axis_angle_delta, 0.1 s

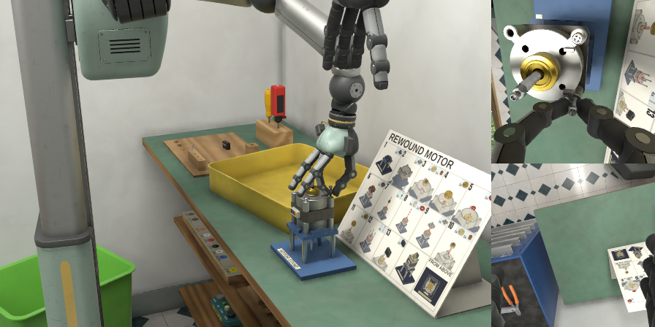R 362 -560 1348, 0 0 -100, 0 100 0, 126, tips 0 -75 145, 23 74 147, 0 74 147, -23 74 147. L 480 -115 985, -14 -2 -99, 98 11 -14, 3, tips 0 12 145, 23 -86 142, 0 -9 147, -23 -87 141. Base. Camera 13 -1437 1528, 19 93 -32, 98 -21 -3

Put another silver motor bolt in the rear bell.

right position: 0.0 0.0 0.0; rotation: -1.00 0.01 -0.02 0.1
left position: 0.0 0.0 0.0; gripper: 1.5; thumb: 0.0 0.6 0.0; index: 0.0 -1.1 -0.8; middle: 0.0 -0.6 0.0; ring: 0.0 -1.0 -0.7
base: 0.0 0.0 0.0
